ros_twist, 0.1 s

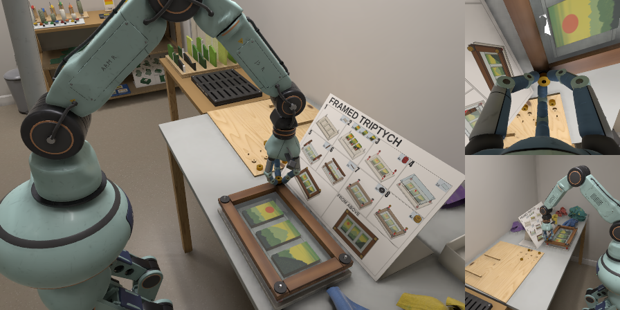R 484 -121 875, 0 0 -100, -66 75 0, 16, tips 0 -14 147, 15 8 147, -14 8 147. Base. Camera 63 -712 1478, 34 73 -59, 91 -42 -1

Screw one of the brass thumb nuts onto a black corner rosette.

twist: {linear: {x: -0.004, y: -0.002, z: -0.001}, angular: {x: 0.00, y: 0.00, z: -2.06}}
gripper: {position: 0.000}
thumb: {thumb_x: 0.000, thumb_y: 0.000, thumb_z: 0.000}
index: {index_x: 0.000, index_y: 0.000, index_z: 0.000}
middle: {middle_x: 0.000, middle_y: 0.000, middle_z: 0.000}
cmd_vel: {linear: {x: 0.000, y: 0.000}, angular: {z: 0.00}}
